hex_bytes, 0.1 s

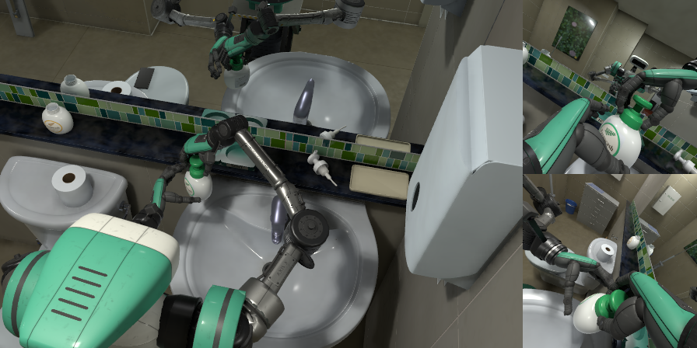R -166 1172 881, -3 100 -8, -93 1 37, 39, tips 17 21 124, 20 75 125, 4 75 126, -12 68 122, -28 70 109. L -193 1219 867, 83 29 49, 44 22 -87, 96, tips 15 12 122, 21 -104 125, 4 -106 126, -13 -107 122, -28 -104 102. Base. Camera 2310, 1 80 59, 100 -1 0

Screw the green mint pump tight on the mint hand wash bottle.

8008008008167F56D8C078008008008008008008008008008008008008008008008037F284B78C811834000800800800800800800800800800800800800800800800800800800
